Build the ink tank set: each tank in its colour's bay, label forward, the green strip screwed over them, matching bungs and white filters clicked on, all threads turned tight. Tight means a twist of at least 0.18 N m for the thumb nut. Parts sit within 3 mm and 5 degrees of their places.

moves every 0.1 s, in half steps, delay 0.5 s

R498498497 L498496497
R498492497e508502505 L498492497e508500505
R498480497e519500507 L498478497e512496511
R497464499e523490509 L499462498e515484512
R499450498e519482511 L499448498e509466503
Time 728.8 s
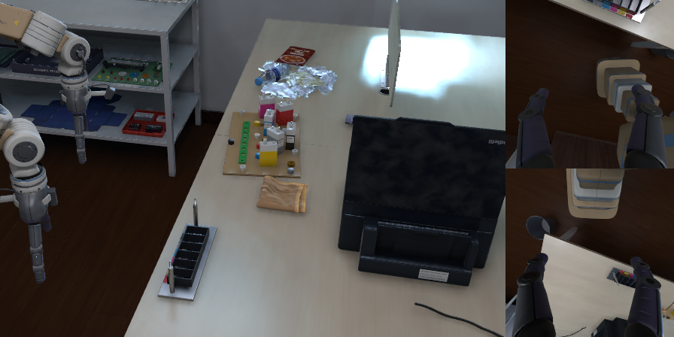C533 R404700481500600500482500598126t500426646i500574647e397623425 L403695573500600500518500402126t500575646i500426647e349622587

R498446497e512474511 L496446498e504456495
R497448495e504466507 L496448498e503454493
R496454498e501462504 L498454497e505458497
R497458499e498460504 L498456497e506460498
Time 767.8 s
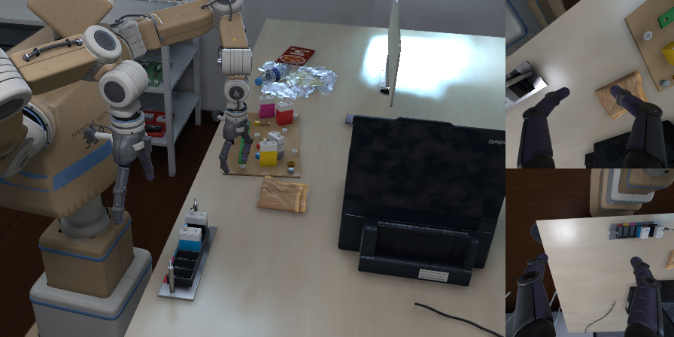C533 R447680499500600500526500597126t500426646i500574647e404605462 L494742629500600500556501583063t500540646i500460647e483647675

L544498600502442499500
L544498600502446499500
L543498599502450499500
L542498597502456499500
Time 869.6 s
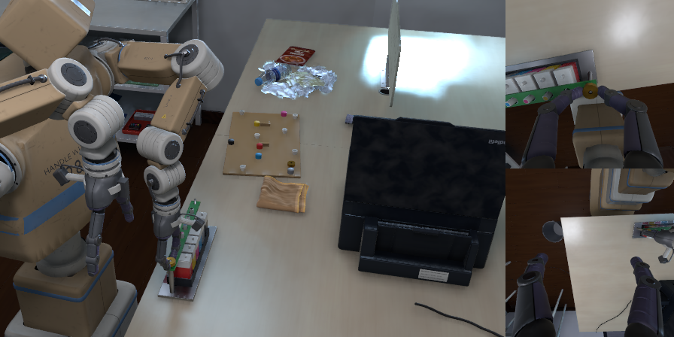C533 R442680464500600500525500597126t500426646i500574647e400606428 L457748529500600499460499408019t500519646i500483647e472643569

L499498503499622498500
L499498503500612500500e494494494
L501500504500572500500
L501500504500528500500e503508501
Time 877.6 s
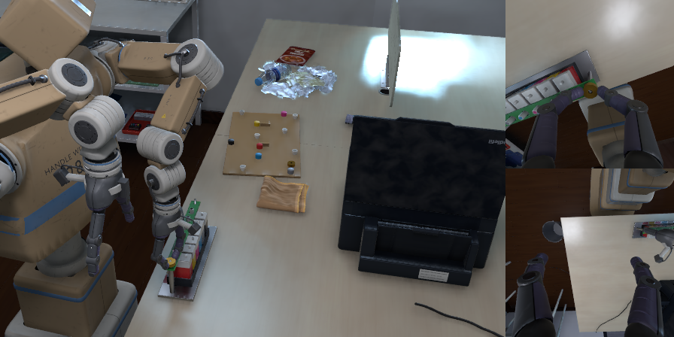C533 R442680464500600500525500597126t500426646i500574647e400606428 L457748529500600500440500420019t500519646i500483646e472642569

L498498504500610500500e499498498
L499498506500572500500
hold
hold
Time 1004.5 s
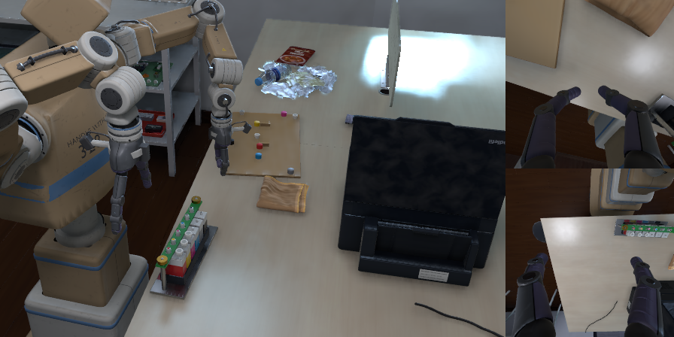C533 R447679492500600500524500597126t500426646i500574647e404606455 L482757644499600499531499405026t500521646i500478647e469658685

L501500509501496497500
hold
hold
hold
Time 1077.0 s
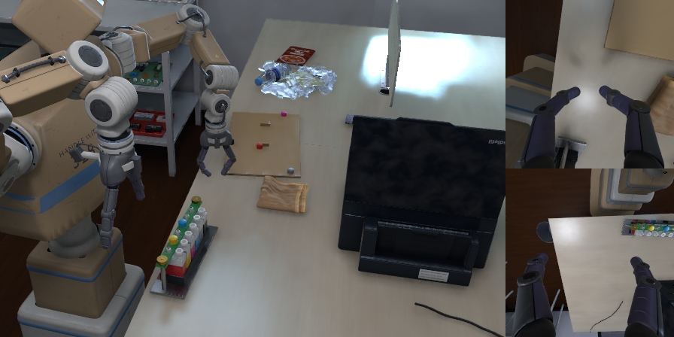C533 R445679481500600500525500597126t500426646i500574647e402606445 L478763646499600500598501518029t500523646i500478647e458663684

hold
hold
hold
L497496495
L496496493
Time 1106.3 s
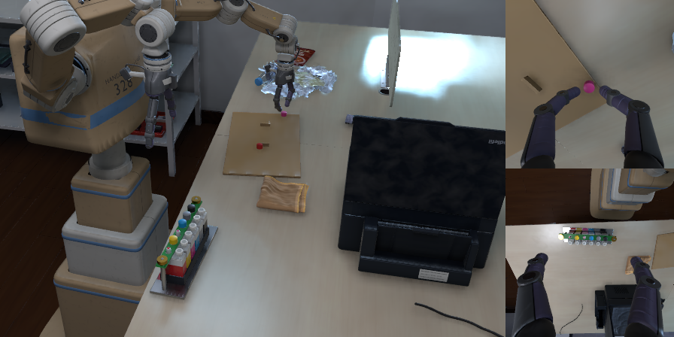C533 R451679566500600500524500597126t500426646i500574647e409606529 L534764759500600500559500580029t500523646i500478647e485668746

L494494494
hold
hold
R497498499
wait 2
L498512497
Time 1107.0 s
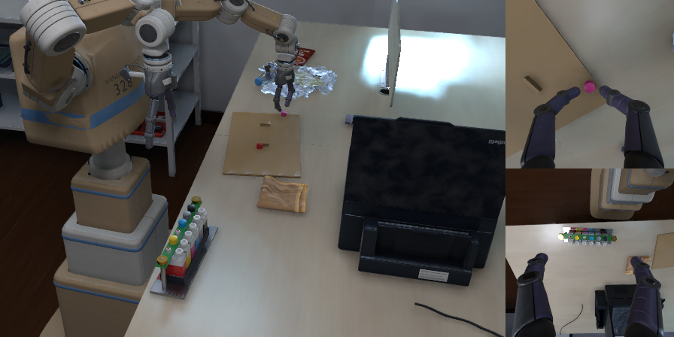C533 R452679566500600500524500597126t500426646i500574647e409606529 L533764758500600500559500580029t500523646i500478647e485668746

L502524496
L502524496
L501516497
L496506498
L494500499
hold
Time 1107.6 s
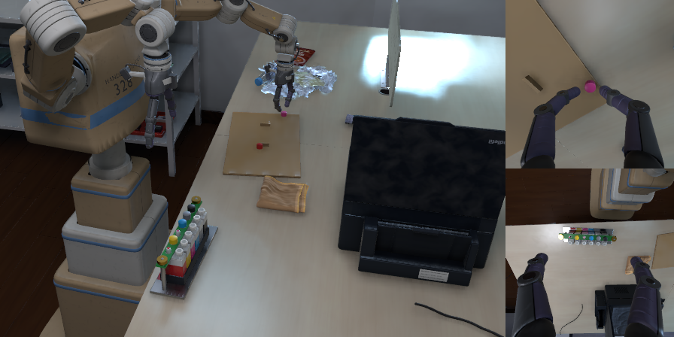C533 R451679566500600500524500597126t500426646i500574647e409606529 L533765758500600500559500580029t500523646i500478647e485669745

hold
L497496499500502500500t500494500i500506500
hold
L497496499500504500500t500494500i500506500
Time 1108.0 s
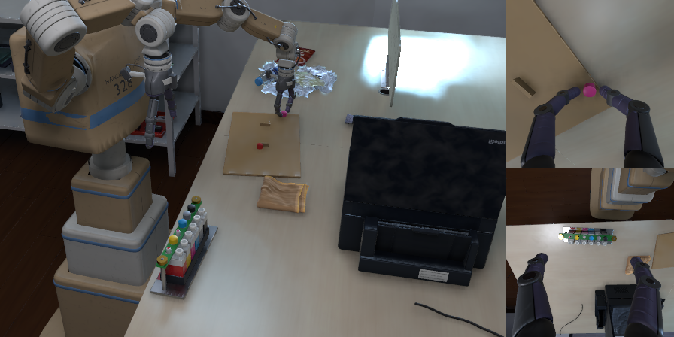C533 R452679566500600500524500597126t500426646i500574647e409606529 L534770758500600500559500580029t500523646i500478647e486673742

Lt500494499i500507499
L494496499502504499500t500498499i500502499
Lt500496498i500507497
L496494498500502500500
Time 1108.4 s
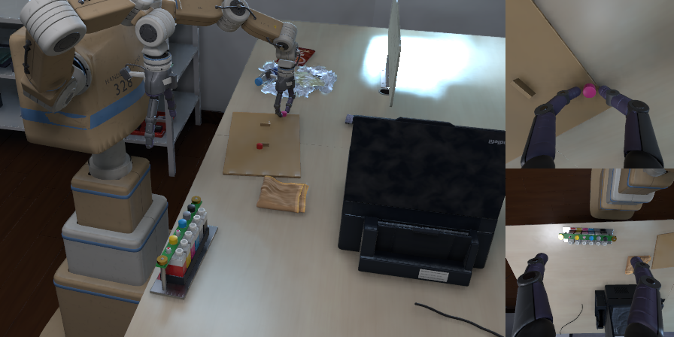C533 R452679566500600500524500597126t500426646i500574647e409606529 L534770758500600500560500580024t500520646i500480647e486674742

L495490496500504500500
L485480481500512500500
L473468463500520500500
L460464435500528500500
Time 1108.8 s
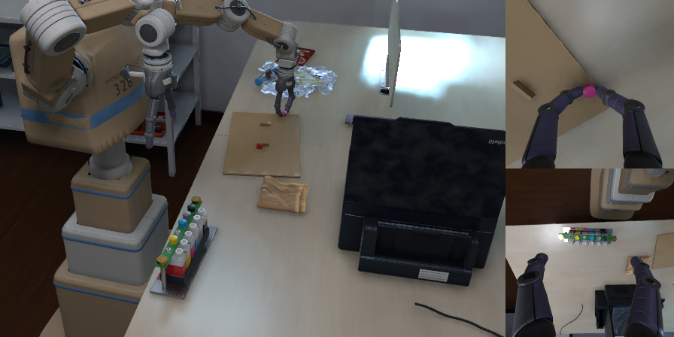C533 R452679566500600500524500597126t500426646i500574647e409606529 L534770758500600500562500578017t500517646i500483647e486673742

L447468415500532500500e475472545
L442474404500536500500
L442478404498538501500
L441478402499542503500
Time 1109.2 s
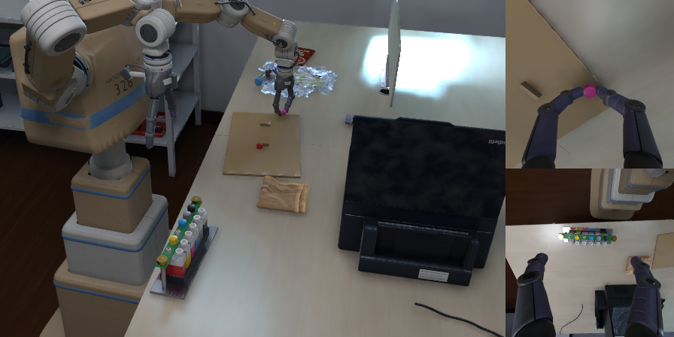C533 R452679566500600500524500597126t500426646i500574647e409606529 L533768756500600500567500574016t500517646i500484646e485671744

L440478401499546503500
L440478403499546503500
L441480405499546503500
L442480404498550501500e529488460
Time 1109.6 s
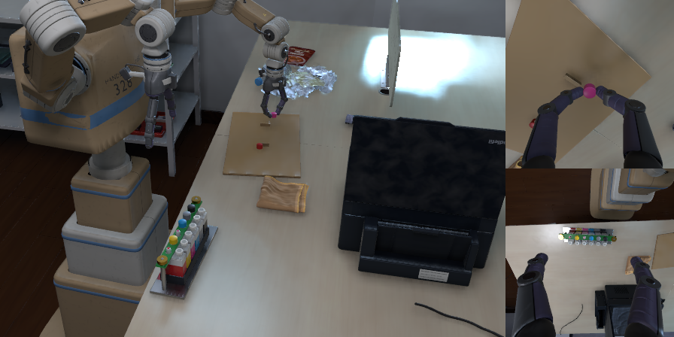C533 R451679566500600500524500597126t500426646i500574647e409606529 L523762739501600501583499556016t500517646i500484646e479664755

L442480404498550501500e534480449
L442478407499550503500e534482442
L443478408499550503500e536488434
L442478404498552501500e536488424
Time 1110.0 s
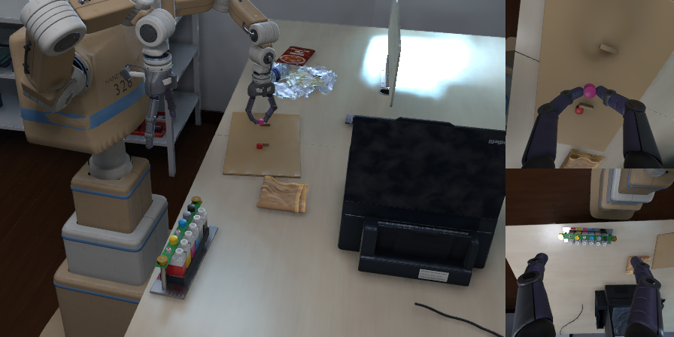C533 R452679566500600500524500597126t500426646i500574647e409606529 L511758718501600501596499527016t500517646i500484646e480661754

L442480404500550500500
L443478408500548500500
L442478407499548503500
L442478407499546503500
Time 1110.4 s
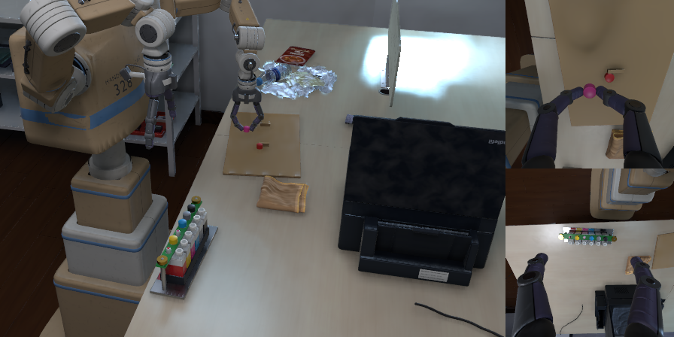C533 R452679566500600500524500597126t500426646i500574647e410606529 L499754698500600501599500490016t500517646i500484646e486658744

L445480407500544500500e507478390
L445480407498542501500e496476391
L445478407498540501500
L444480410498536501500
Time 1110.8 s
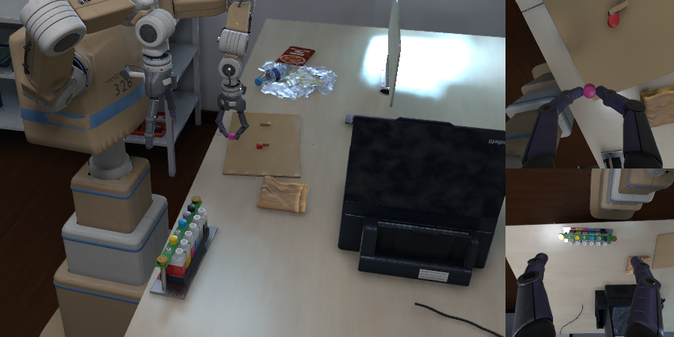C533 R452679566500600500524500597126t500426646i500574647e409606529 L487750678501600500589500454016t500517646i500484646e493656727

L445478412500534500500e467468395
L456484428500528500500e467468416
L464486445498524501500
L479490471498514501500
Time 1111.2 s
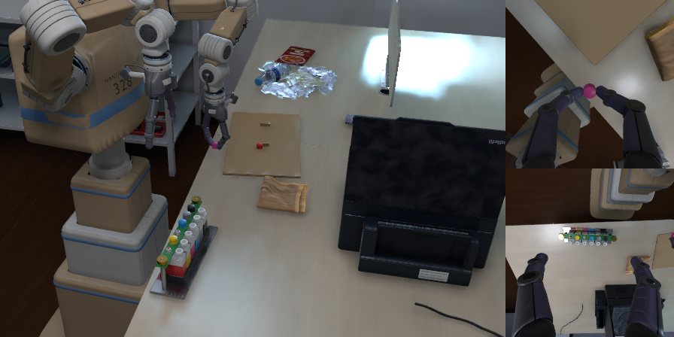C533 R451680565500600500524500597126t500426646i500574647e410605529 L475746658500600501570500429016t500517646i500484646e494652703

L494496494
hold
L499498503
hold
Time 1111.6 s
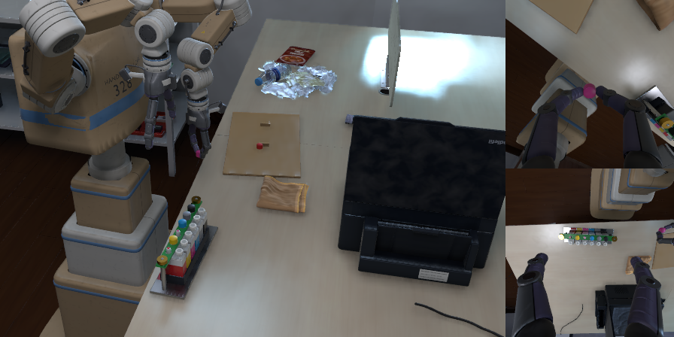C533 R451679565500600500524500597126t500426646i500574647e409606529 L465742640500600501551501414016t500517646i500484646e488647682

hold
L501498504
L502500506
hold
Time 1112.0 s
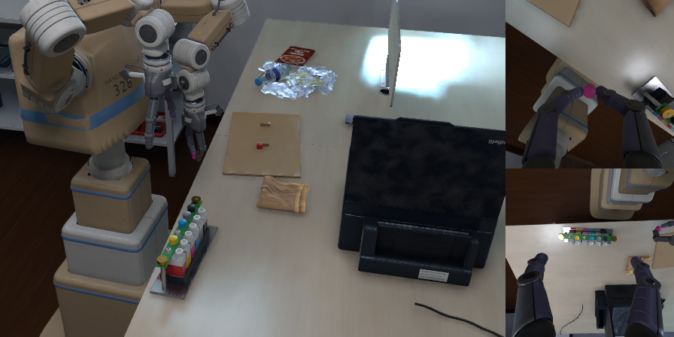C533 R452679566500600500524500597126t500426646i500574647e410606529 L464742638500600501548501412016t500517646i500484646e487646678

hold
hold
B500499500
B502492500
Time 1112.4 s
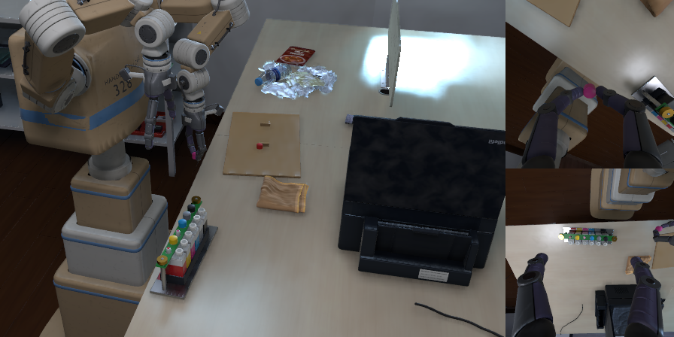C533 R451680565500600500524500597126t500426646i500574647e409606529 L464742638500600501548501412016t500517646i500484646e487646678

B504481500
B506469500
B507459500
B509451499
B511444499
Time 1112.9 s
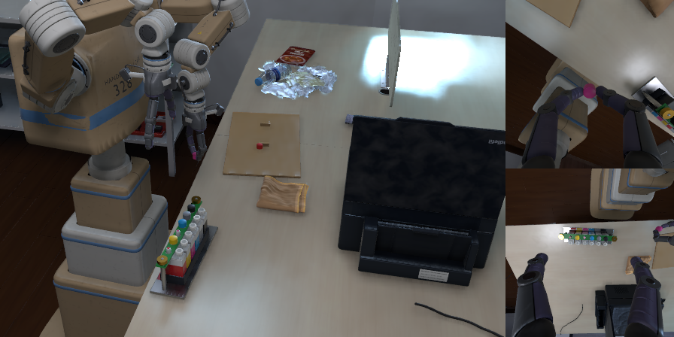C533 R451679565500600500524500597126t500426646i500574647e409606529 L464742638500600500548500412016t500517646i500484646e487646678

B512439499
B512436499
B513433499
B513435499
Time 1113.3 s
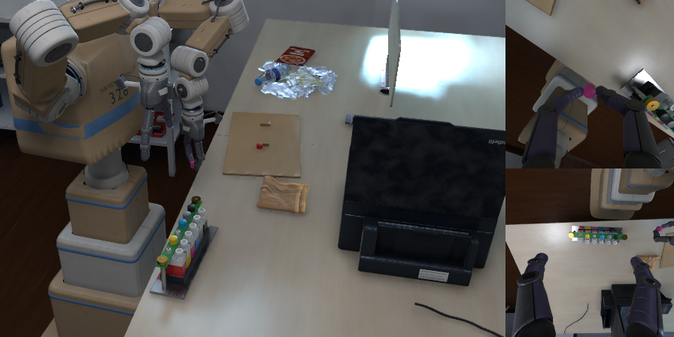C533 R451679551500600500525500597126t500426646i500574647e409606517 L463742623500600500548500412016t500517646i500484646e486646666

B512438499
B511444500
B509450500
B508459499
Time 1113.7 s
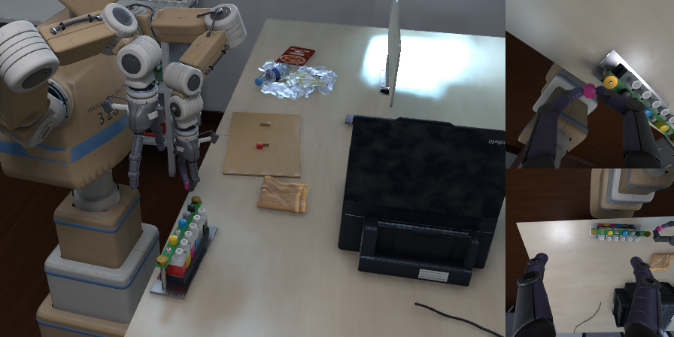C533 R449680523500600500525500597126t500426646i500574647e407606491 L462742596500600501548501412016t500517646i500484646e485646640

B506467499
B504479500
B502491500
hold
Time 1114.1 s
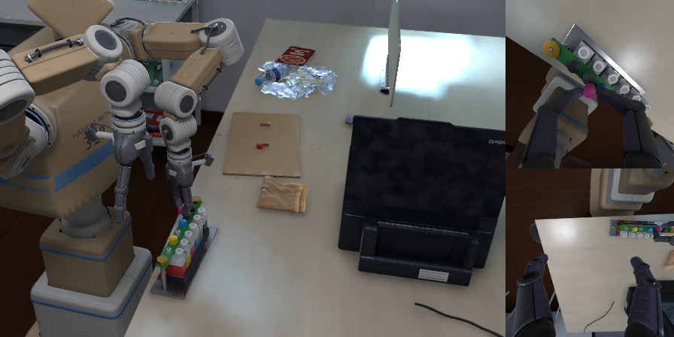C533 R447680497500600501525499597126t500426646i500574647e405606464 L460742570500600501547501412016t500517646i500484646e483646613

hold
hold
hold
hold
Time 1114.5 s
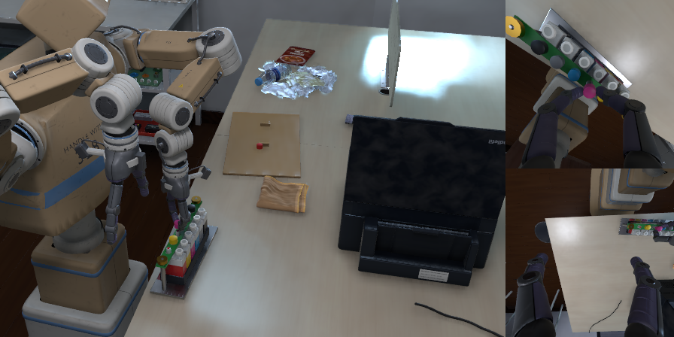C533 R446680484500600501525499597126t500426646i500574647e404605450 L459742557500600501547501412016t500517646i500484646e482646599

Lt500495499i500505499
hold
hold
hold
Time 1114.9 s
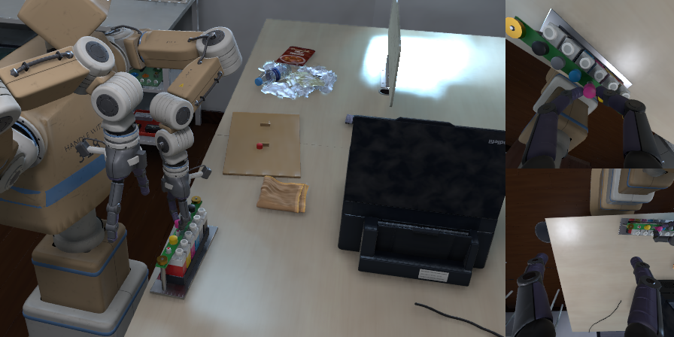C533 R446679485500600500525500597126t500426646i500574647e404606449 L459742558500600500547500412016t500517646i500484646e482646598

hold
hold
hold
hold
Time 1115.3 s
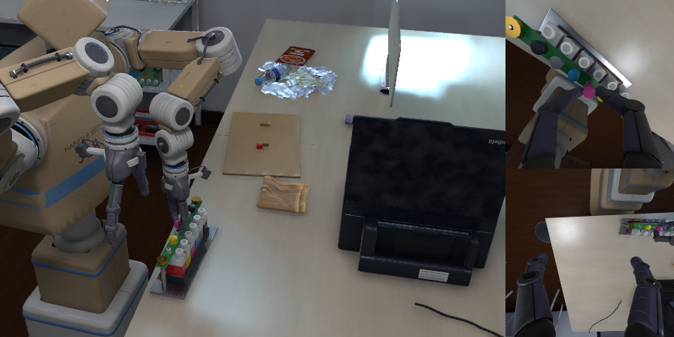C533 R446679485500600500525500597126t500426646i500574647e404606449 L459742558500600501547501412016t500516646i500483647e482646598

L497506502
L495512503
L495514503
L497512502
L498510501
L499510503
L499508503
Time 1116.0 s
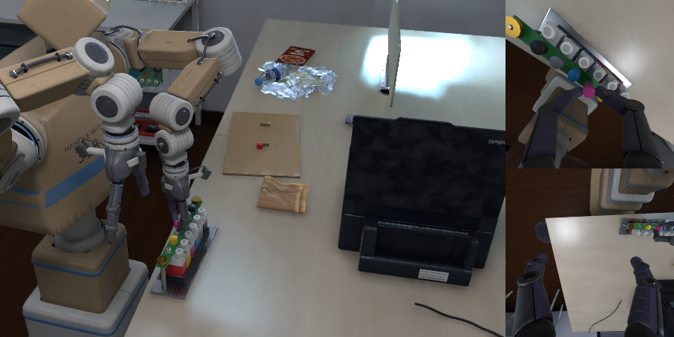C533 R446679485500600500525500597126t500426646i500574647e404606449 L459743558500600501547501412016t500516646i500483647e482647598

L498506501497500499500
hold
hold
hold
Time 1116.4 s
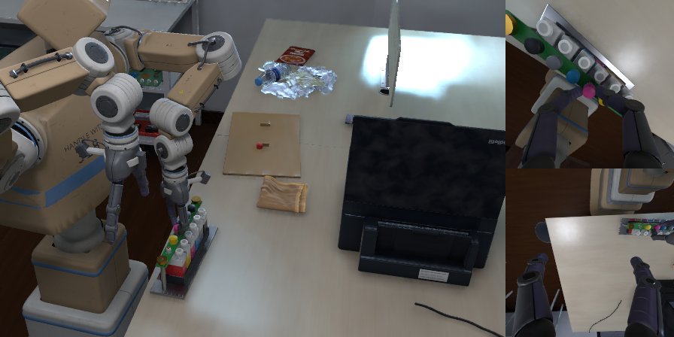C533 R446679485500600500525500597126t500426646i500574647e404606449 L459746558500600501547501412016t500516646i500483647e482649597

L498498504500498500500t500498499i500503499
Lt500499500i500501500
L499498503500498500500t500502500i500498500
L501494504500496500500t500504500i500496500
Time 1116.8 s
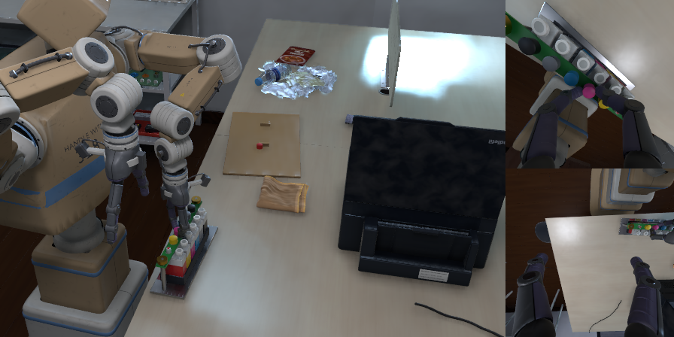C533 R446679485500600500525500597126t500426646i500574647e404606449 L459747558500600500547500412016t500516646i500483647e483651597

L504474517500490500500t500507500i500494500
L510456534500480500500
L521464565500466500500t500503500i500498500
L531482592500454500500i500500499
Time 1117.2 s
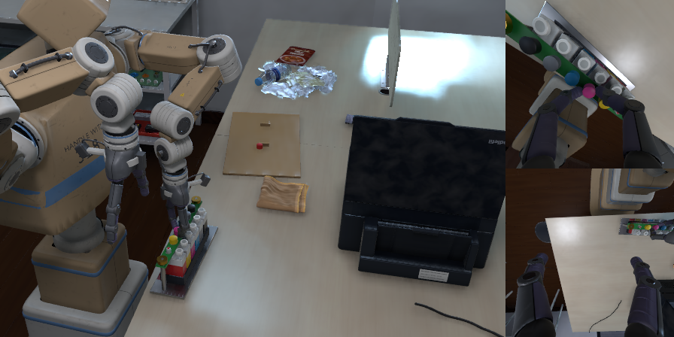C533 R446680485500600500525500597126t500426646i500574647e404606449 L459747558500600500548500412017t500516646i500482647e483651597

L537496605500444500500
L539500608501436502500
L536500607501430502500e507500617
L536504607503426501500e498500618
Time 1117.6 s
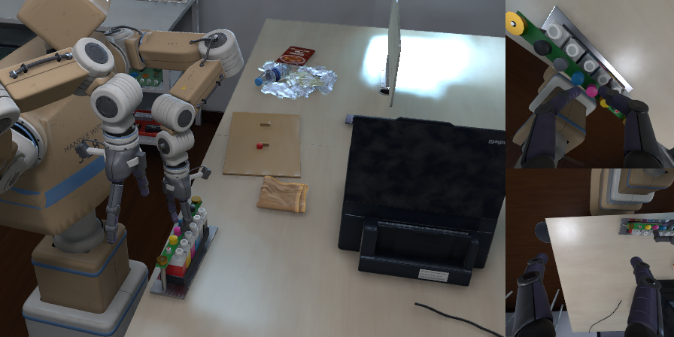C533 R446680485500600500525500597126t500426646i500574647e404606449 L460743561500600500555500416028t500522646i500477647e484648601

L537510605502422499500e488508617
L537514605502418499500
L537518605500414500500
L536520603500412500500
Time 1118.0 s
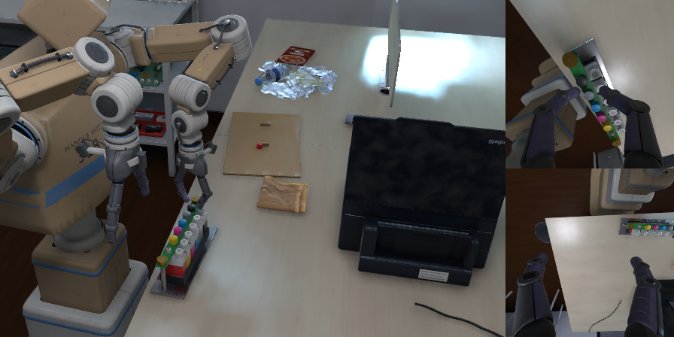C533 R446679485500600500525500597126t500426646i500574647e404606449 L468741581500600499583500444029t500523646i500478647e489647623

L536520603502410499500
L536520603502408499500
L536520603503406501500e446514578
L536520603500406500500
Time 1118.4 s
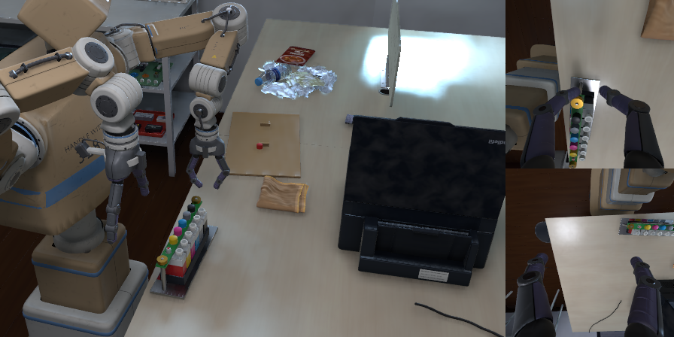C533 R446679485500600500525500597126t500426646i500574647e404606449 L476743604500600499600500499029t500523646i500477646e487648650

L538518602502408499500
L536520603502410499500
L538518602502412499500
L538518602502412499500
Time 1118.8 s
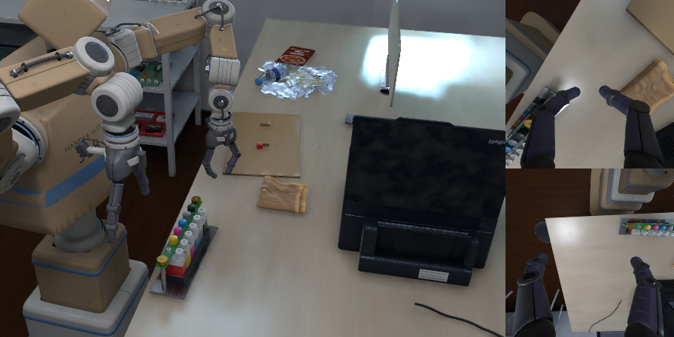C533 R446679485500600500525500597126t500426646i500574647e404606449 L484748626500600499579500561029t500523646i500477646e476654673

L537518600502416499500
L535520601502420499500
L538518602502424499500
L538518602502428499500
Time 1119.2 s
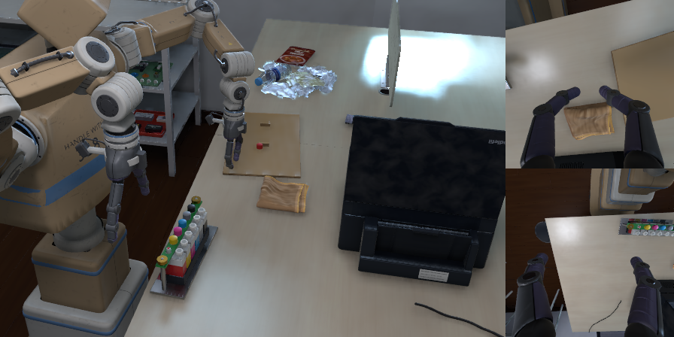C533 R446679485500600500525500597126t500426646i500574647e404605449 L492753648499600499523501597029t500523646i500477646e464657686

L537518598502434499500
L534516597503440498500
L530512579503448498500
L522510560502456499500
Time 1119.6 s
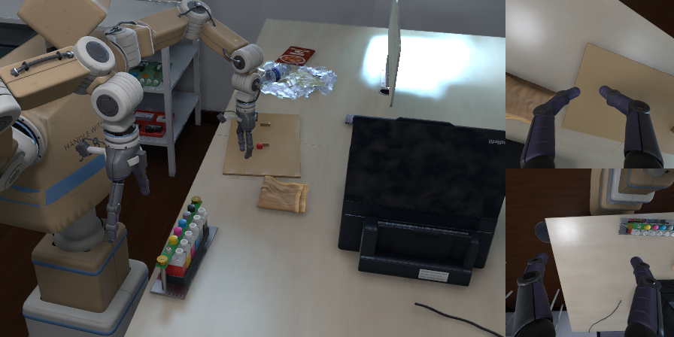C533 R446679486500600500525500597126t500426646i500574647e404605449 L500758670499600499461500592029t500523646i500477646e459660690

L513504532502474499500
hold
hold
hold
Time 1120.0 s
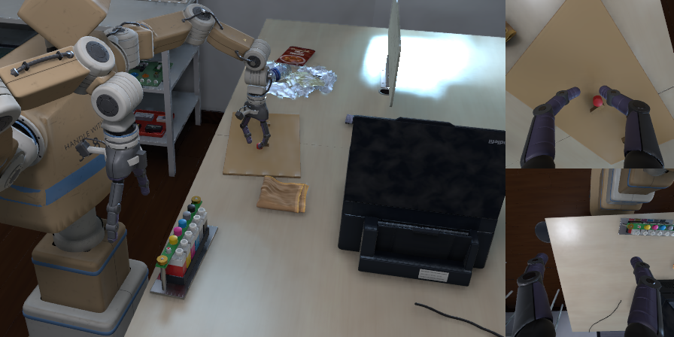C533 R446679486500600500525500597126t500426646i500574647e404605449 L508762692499600499422500562029t500523646i500477646e462663687

hold
hold
L498496497
L497496495
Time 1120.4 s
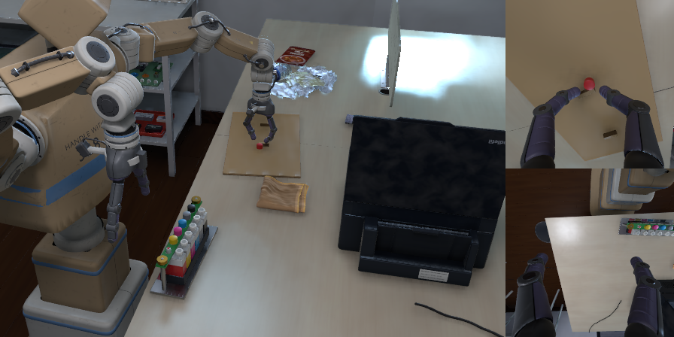C533 R446679485500600500525500597126t500426646i500574647e404605449 L512764700500600500410500544029t500523646i500477646e467667683

hold
hold
hold
hold
hold
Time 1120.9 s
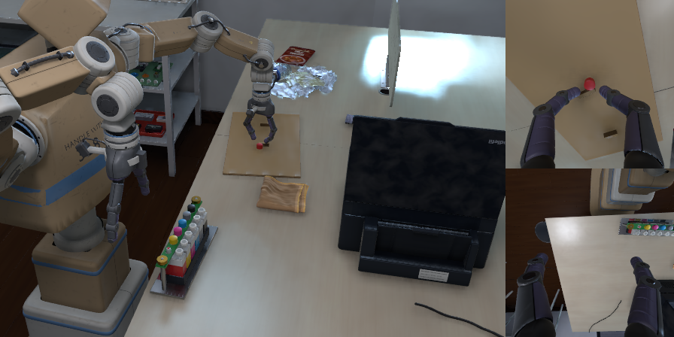C533 R446679485500600500525500597126t500426646i500574647e404605449 L512764700500600500410500544029t500523646i500477646e467667683

hold
L496510498
L499524498
L499524498
L497516499
L497506499
L496500498
hold
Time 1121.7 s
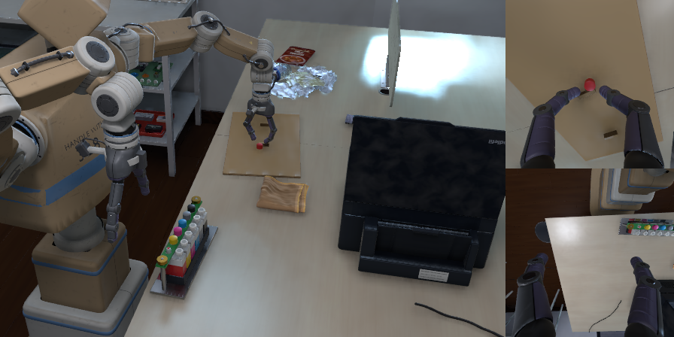C533 R446679485500600500525500597126t500426646i500574647e404605449 L511765700500600500410500545029t500523646i500477646e467667683

hold
Lt500494500i500505500
L497496499500502500500
Lt500494500
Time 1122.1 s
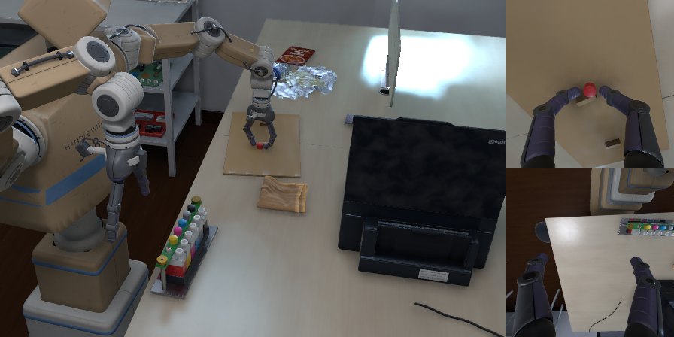C533 R446679485500600500525500597126t500426646i500574647e404605449 L512770700500600500410500545029t500523646i500477646e468670681

L499496498500504500500t500494500i500505500
Lt500494500i500505500
L496494498499504498500t500498499i500503499
Lt500497498i500505498
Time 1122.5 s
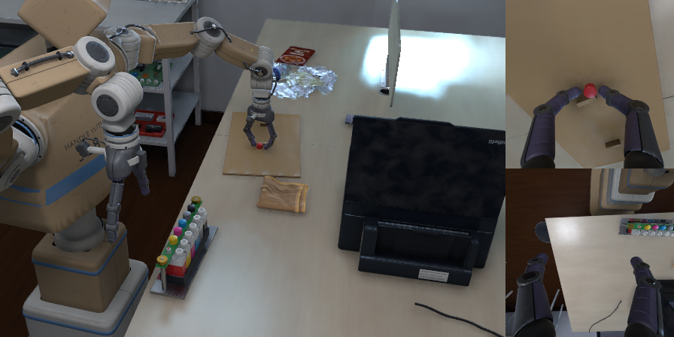C533 R446679485500600500525500597126t500426646i500574647e404605449 L512770700500600500411500545024t500520646i500479647e468670681

L496490498500504500500
L493470485500506500500t500494498i500507498
L487452468500510500500
L474452438500518500500
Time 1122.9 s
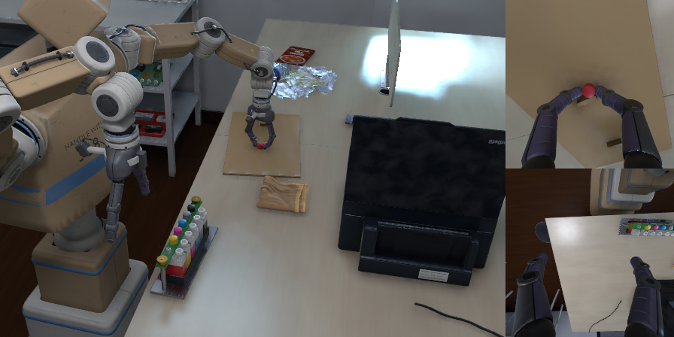C533 R446679485500600500525500597126t500426646i500574647e404605449 L512770700500600500412500547017t500515647i500482647e468670681

L464462411500526500500
L460468397500530500500
L459472393500534500500
Re504502502 L459474393498538501500e502486499
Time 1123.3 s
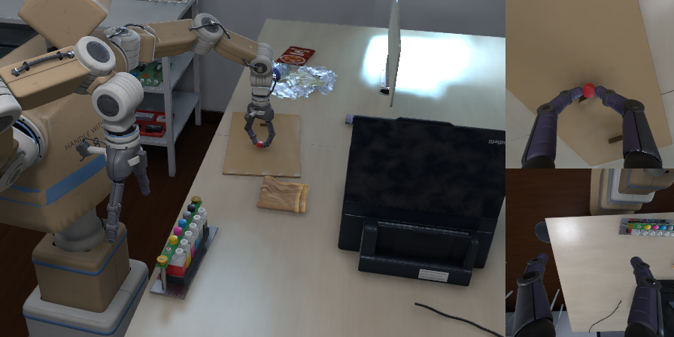C533 R446679486500600500525500597126t500426646i500574647e404605449 L511766698500600500414500550016t500515646i500482647e467668683

L460474390498542501500
L458474391499544503500
L457474394499546503500
L458474391499548503500
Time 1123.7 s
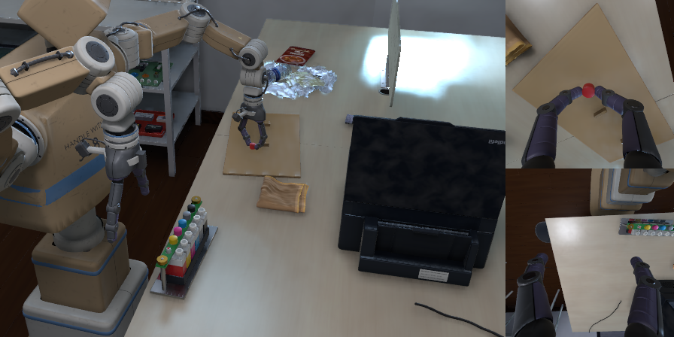C533 R446679485500600500525500597126t500426646i500574647e404605449 L504759680501600500425500566016t500515646i500482647e458662690

L459474393498548501500
Re503502501 L457474394498550501500e556484450
L456474392499552503500e563480435
L458474391499552503500e567470420
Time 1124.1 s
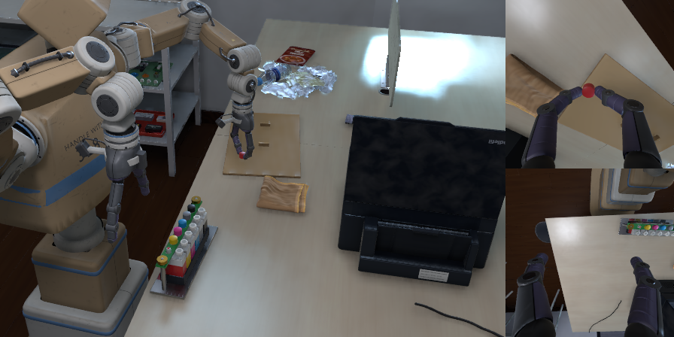C533 R446679485500600500525500597126t500426646i500574647e404606449 L496754658501600501448500586016t500515646i500482647e459660689

L460474395498550501500e562470408
L460474395498550501500e557470401
L460476397500550500500e551474391
L459478393498550501500e541466376
